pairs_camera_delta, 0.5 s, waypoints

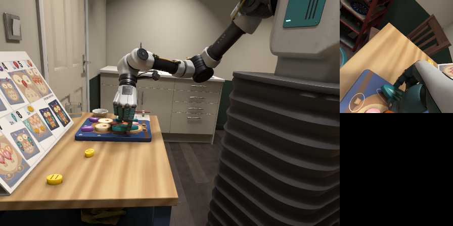R -142 43 709, -10 95 28, 14 29 -95, 12, tips 15 29 124, 15 66 125, 7 45 63, -10 43 56, -22 41 51. Base. Camera 305, 9 -95 -28

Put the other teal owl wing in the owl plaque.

position x=-1 y=+8 z=+4 rotation rx=+0.1 ry=-1.9 rz=-0.6 grip=-12 thumb thumb_x=+1 thumb_y=+8 thumb_z=-2 index index_x=+1 index_y=-8 index_z=-2 middle middle_x=+0 middle_y=+0 middle_z=+0 ring ring_x=+0 ring_y=+0 ring_z=+0 little little_x=+0 little_y=+0 little_z=+0 | base forward=+0 left=+0 turn_left=+0.0
